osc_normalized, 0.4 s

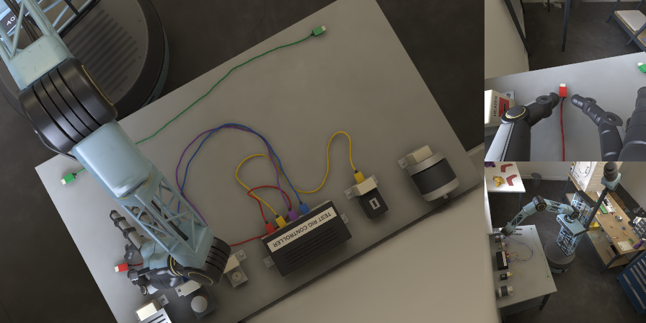R 722 -283 42, -43 -54 -72, -82 56 6, 20, tips 0 -23 176, 30 125 157, 0 21 178, -30 124 157. Base. Camera 820 -11 1486, -6 6 -100, 72 70 0

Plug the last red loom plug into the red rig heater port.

[-0.010, -0.021, -0.096, 0.001, -0.008, 0.088, 0.73, 0.000, 0.000, 0.000, 0.000, 0.000, 0.000, 0.000, 0.000, 0.000, 0.000, 0.000, 0.000, 0.000, 0.000, 0.000]
